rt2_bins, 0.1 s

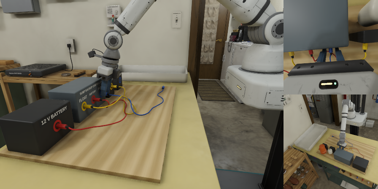R 706 127 71, 25 -2 -97, -5 -100 0, 29. Base. Camera 410 803 308, 18 -93 -33, -98 -19 -2

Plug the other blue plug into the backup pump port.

0 122 123 136 128 128 118 189 128 128 128
